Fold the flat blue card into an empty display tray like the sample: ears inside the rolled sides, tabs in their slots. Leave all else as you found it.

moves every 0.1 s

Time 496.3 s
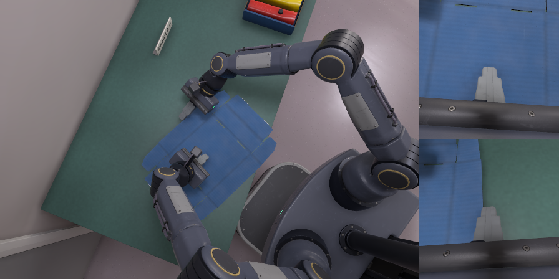C579 R473740315440564451432492573000e568655327 L493741283543581540568500427000e497635216

R505492495
R505489495498499498500
R506487494497499497500
R507487493496499496500
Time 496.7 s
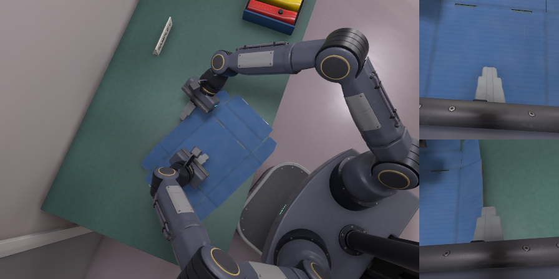C579 R474736314442564450432495573000e569652326 L493741283543581540568500427000e497635216

R509488491496500496500
R512489487
R516491484
R520495480
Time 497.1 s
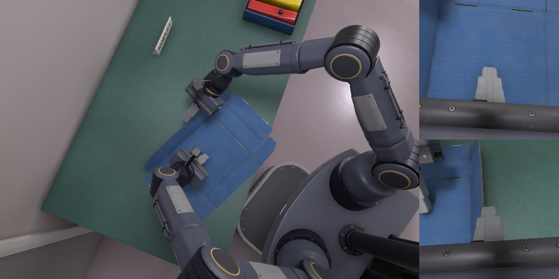C579 R478731310442564449433499574000e572647324 L493741283543581540568500427000e497635216

R523500477
R519502479499499499500
R516503483
R511505488
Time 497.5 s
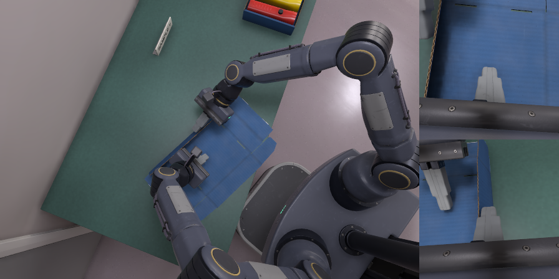C579 R485732303443564448432500573000e576643324 L493741283543581540568500427000e497635216

R508504491
hold
R503500497
hold
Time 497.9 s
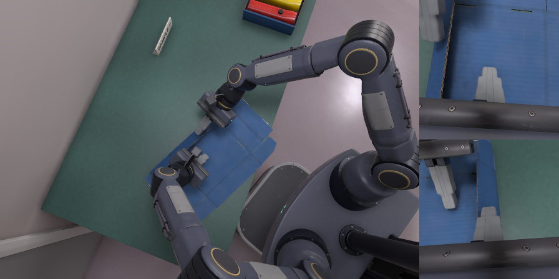C579 R486733301443564448432500573000e577642324 L493741283543581540568500427000e497635216

hold
R499490500
R499481500
R507478493499500499500
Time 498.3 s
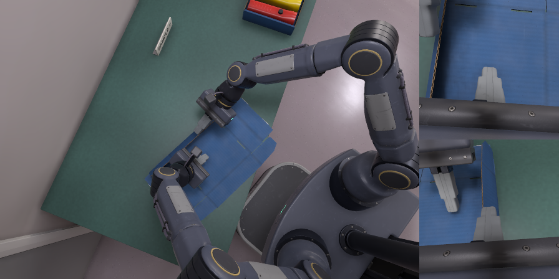C579 R486728301444564448432500573000e578640323 L493741283543581540568500427000e497635216

R517483483
R526491474499500499500
R532497467
R535502464499500499500
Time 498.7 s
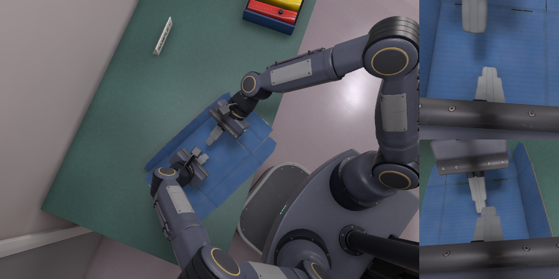C579 R497725290444564447432502573000e585634321 L493741283542581540568501427000e497635216

R535502464
R535502464499499499500
R536502463499499499500
R535502463499500499500
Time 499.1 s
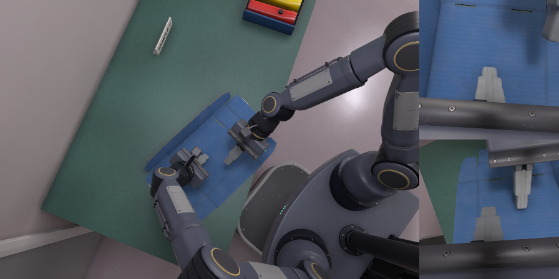C579 R511726275445564446432504573000e592630321 L493741283542581540568500427000e497635216

R535503464499500499500
R530505470
R524508476499500499500
R520511479
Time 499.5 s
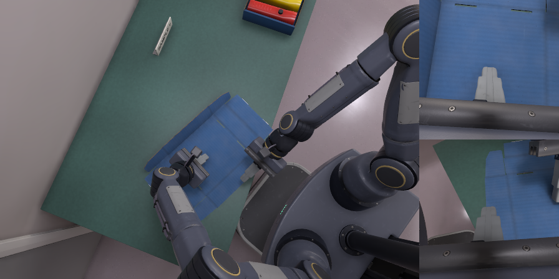C579 R522729263446564446432505573000e597634328 L493741283542581540568501427000e497635216

R516518484499499499500
R510523491499499499500
R503522495
R500517498499500500500
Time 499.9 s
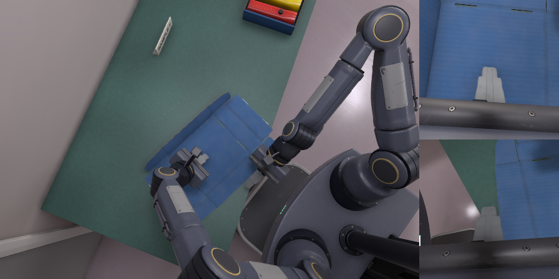C579 R525737259447564444432507573000e597660346 L493741283542581540568500427000e497635216

R499513500
R500510501
R498505502
R495501505
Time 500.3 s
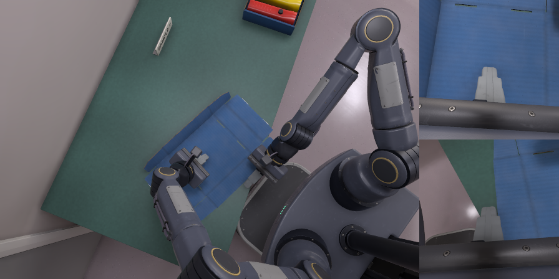C579 R525741260447564444431507572000e596666349 L493741283542581540568500427000e497635216

R495498505
R497497502
R497493502501501500500
R497489502
